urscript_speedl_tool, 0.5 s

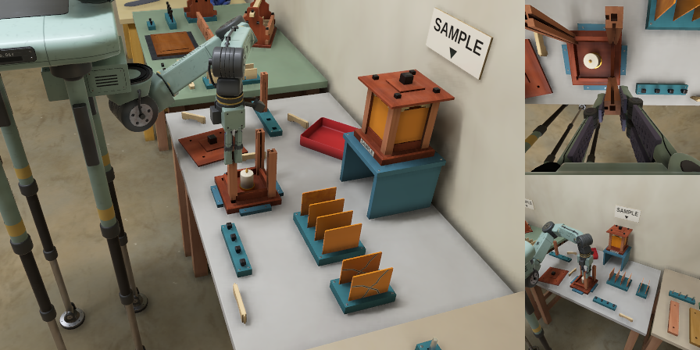R -68 680 1019, 0 100 0, 30 0 -95, 21. Base. Camera 859, 1 59 81, 100 -2 0

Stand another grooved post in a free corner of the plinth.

speedl(in_tool([0.001, 0.000, 0.010, 0.00, 0.00, 0.00]), a=5)
rq_move(232)
set_base([0.000, 0.000, 0.000])
